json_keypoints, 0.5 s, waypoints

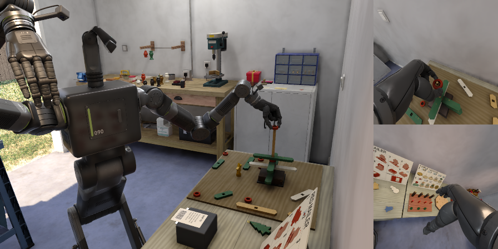R 439 -261 603, 0 0 -100, 100 0 0, 96, tips 15 -12 123, 21 106 124, 4 106 125, -13 107 122, -28 104 102. L 344 671 282, 48 -13 -87, -25 -97 0, 15, tips 15 -24 124, 15 -65 125, 6 -45 63, -10 -43 56, -22 -42 51. Base. Camera 1117 -381 739, -77 55 -33, 60 80 -4
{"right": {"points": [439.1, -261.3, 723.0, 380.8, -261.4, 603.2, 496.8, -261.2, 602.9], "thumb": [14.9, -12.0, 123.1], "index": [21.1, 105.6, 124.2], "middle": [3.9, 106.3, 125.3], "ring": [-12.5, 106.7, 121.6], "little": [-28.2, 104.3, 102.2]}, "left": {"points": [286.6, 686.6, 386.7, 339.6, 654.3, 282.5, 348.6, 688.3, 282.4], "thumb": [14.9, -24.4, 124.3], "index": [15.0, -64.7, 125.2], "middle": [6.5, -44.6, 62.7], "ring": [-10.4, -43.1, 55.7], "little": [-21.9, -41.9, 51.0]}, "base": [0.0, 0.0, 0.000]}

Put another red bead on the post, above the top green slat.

{"right": {"points": [439.3, -261.3, 723.0, 380.9, -261.4, 603.2, 496.9, -261.3, 602.8]}, "left": {"points": [285.8, 686.7, 299.5, 340.8, 661.7, 195.3, 345.9, 681.1, 195.3], "thumb": [16.3, -38.8, 120.4], "index": [17.1, -52.3, 121.5], "middle": [6.5, -44.1, 62.9], "ring": [-10.1, -42.6, 55.8], "little": [-21.2, -41.0, 51.7]}}
